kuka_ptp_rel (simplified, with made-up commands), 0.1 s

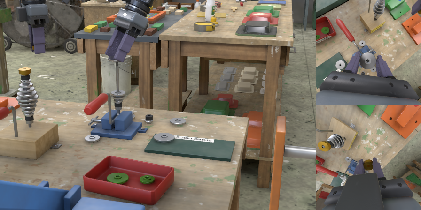R joints 102 62 -125 127 -67 -9 -161, 345 -303 232, 0 0 -100, -73 -68 0, 27. L joints 71 10 -101 119 -68 -49 -37, 320 -86 220, 35 -36 -87, -71 -70 0, 48. Torso joints 628. Base. Camera 1508 345 513, -91 -24 -33, -25 97 0

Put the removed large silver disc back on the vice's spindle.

R: GRIP(0.0)
L: PTP_REL {A1 -0.29, A2 0.11, A3 -0.30, A4 -0.30, A5 0.73, A6 -0.27, A7 -0.76}
L: GRIP(37.7)
